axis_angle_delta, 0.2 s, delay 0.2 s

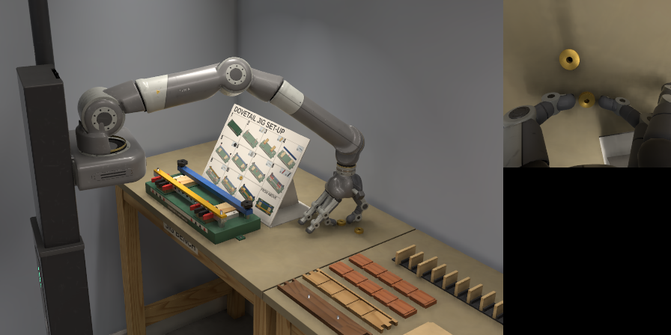R 746 -186 8, -3 0 -100, -100 3 3, 37, tips 0 -31 158, 30 125 157, 0 29 160, -30 123 159. Base. Camera -259 -1866 1053, 35 84 -40, 92 -38 0

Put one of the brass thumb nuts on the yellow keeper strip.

position: 0.0 0.1 -0.7; rotation: -0.73 0.49 -0.47 0.2; gripper: 3.9; thumb: 0.0 0.0 0.0; index: 0.0 0.1 0.0; middle: 0.0 0.1 0.0; ring: 0.0 0.2 -0.2
base: 0.0 0.0 0.0
